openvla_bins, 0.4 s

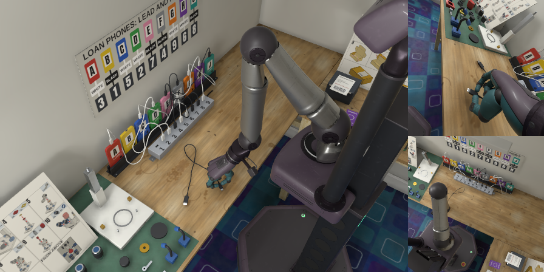R 56 181 1346, 4 63 77, -95 25 -16, 1, tips 18 35 106, 20 58 108, 6 45 63, -10 43 56, -22 42 51. Base. Camera 1168, 0 -65 -76

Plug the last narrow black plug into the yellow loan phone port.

85 87 109 168 74 121 2 129 136 123 129 121 123 128 128 129 128 128 129 128 128 128 128 128 128
